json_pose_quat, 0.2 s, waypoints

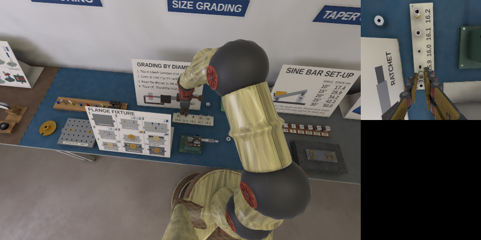R 471 305 88, -1 1 -100, -99 -16 0, 14. Camera 35 212 941, 40 11 -91, 27 -96 0
{"arm": {"position": [0.471, 0.305, 0.088], "rotation": [0.000, -0.760, 0.650, 0.004], "gripper": 0.014}}

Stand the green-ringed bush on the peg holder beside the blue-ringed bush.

{"arm": {"position": [0.474, 0.301, 0.083], "rotation": [-0.001, -0.760, 0.649, 0.005], "gripper": 0.000}}
